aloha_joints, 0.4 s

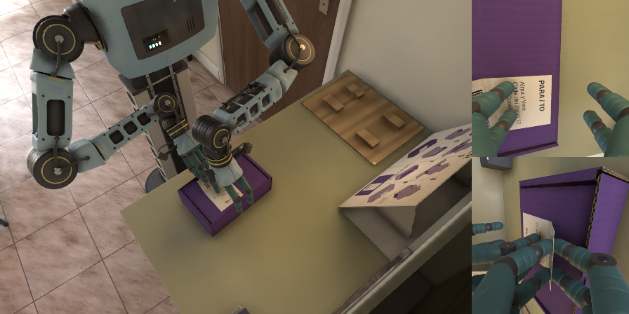R joints 36 40 -101 132 -23 -92 -89, 340 -79 86, 77 5 -63, -62 -11 -77, 0, tips 19 -3 131, 19 8 131, -19 6 130, -19 -6 130. L joints 58 5 -83 88 43 -91 -96, 436 -63 92, 26 2 -97, 96 6 26, 80, tips 18 48 131, 19 -48 131, -19 -48 131, -19 48 131. Torso joints 771. Base. Camera 819 -288 938, -47 30 -83, 59 80 -5
[1.009, 0.081, -1.455, 1.538, 0.745, -1.584, -1.670, 0.71, 0.018, 0.048, 0.131, 0.019, -0.048, 0.131, -0.019, -0.048, 0.131, -0.019, 0.048, 0.131, 0.622, 0.699, -1.769, 2.306, -0.399, -1.601, -1.550, 0.00, 0.019, -0.003, 0.131, 0.019, 0.008, 0.131, -0.019, 0.006, 0.130, -0.019, -0.006, 0.130, 0.771, 0.000, 0.000, 0.000]

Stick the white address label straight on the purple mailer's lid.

[1.001, 0.081, -1.462, 1.525, 0.738, -1.567, -1.674, 0.72, 0.018, 0.049, 0.131, 0.019, -0.048, 0.131, -0.019, -0.048, 0.131, -0.019, 0.048, 0.131, 0.624, 0.701, -1.763, 2.308, -0.384, -1.595, -1.553, 0.00, 0.019, 0.010, 0.124, 0.019, -0.012, 0.120, -0.019, -0.011, 0.121, -0.019, 0.009, 0.122, 0.771, 0.000, 0.000, 0.000]
